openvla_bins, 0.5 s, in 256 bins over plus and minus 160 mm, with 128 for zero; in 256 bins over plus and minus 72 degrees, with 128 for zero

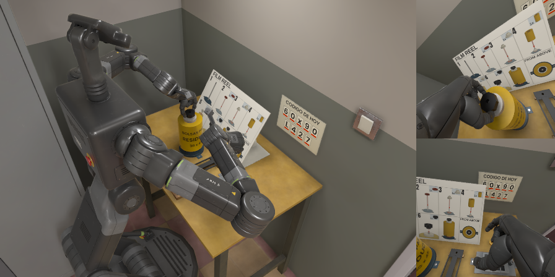R 79 25 1285, -17 33 93, 94 -22 25, 44, tips 15 7 125, 15 87 126, 7 43 74, -10 40 66, -21 39 59. L -85 -114 1425, 1 74 67, -62 53 -58, 22, tips 15 -23 124, 16 -77 125, 6 -44 71, -10 -40 63, -21 -39 57. Base. Camera 1097, 0 -74 -67

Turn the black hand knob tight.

128 128 128 128 128 128 117 128 128 128 128 128 128 128 128 128 128 128 128 128 128 128 130 127 130 129 152 150 20 128 125 127 128 131 128 128 128 124 128 128 125 128 128 126 128 128 128
